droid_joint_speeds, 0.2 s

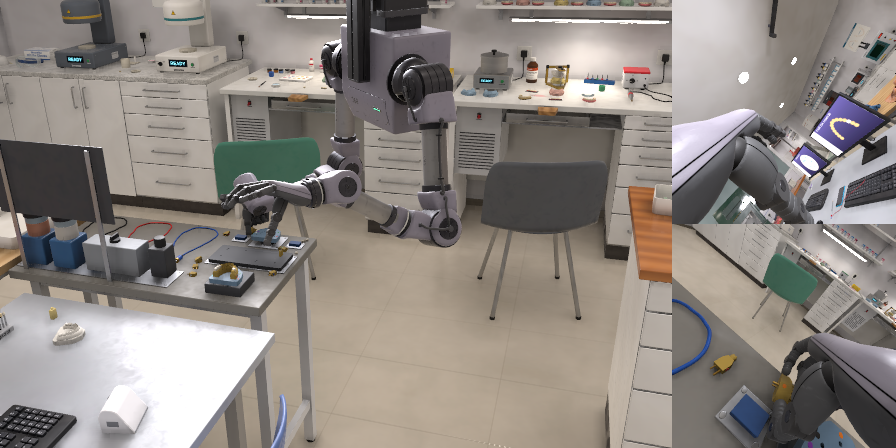R joints -7 3 91 -28 -102 125, 304 -397 7, 7 -2 -100, -58 -82 -2, 20, tips 16 21 108, 23 69 109, 5 44 72, -11 40 63, -27 38 57. L joints 0 18 125 0 -35 0, 559 338 376, 80 19 -57, -60 25 -76, 96, tips 15 12 123, 26 -105 124, 5 -106 125, -16 -106 122, -40 -102 103. Torso joints 718. Base. Camera 989 1619 958, -41 -82 -40, -89 46 -3

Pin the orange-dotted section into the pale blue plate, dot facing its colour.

[-0.01, 0.01, 0.11, 0.00, -0.09, -0.05, 0.95, -0.003, 0.005, -0.001, 0.000, 0.000, 0.000, 0.000, 0.000, -0.010, 0.000, 0.000, -0.010, 0.000, 0.000, -0.007, 0.00, 0.00, 0.00, 0.00, 0.00, 0.00, 0.00, 0.000, 0.000, 0.000, 0.000, 0.000, 0.000, 0.000, 0.000, 0.000, 0.000, 0.000, 0.000, 0.000, 0.000, 0.000, 0.000, 0.000, 0.000, 0.00]
